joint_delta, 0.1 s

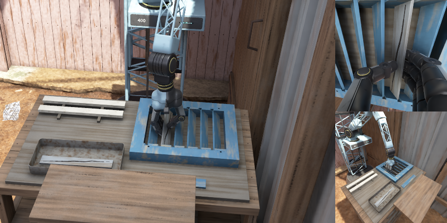R joints -19 47 -17 104 38 36 66, 714 103 788, 0 15 -99, -3 -99 -15, 2, tips 0 4 166, 30 29 181, 0 30 180, -30 30 181. Torso joints 474. Camera 2098 98 1866, -81 -1 -59, -4 100 4

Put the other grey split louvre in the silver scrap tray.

R500500500500500500500498t500500501i500497499m500496500r500497499
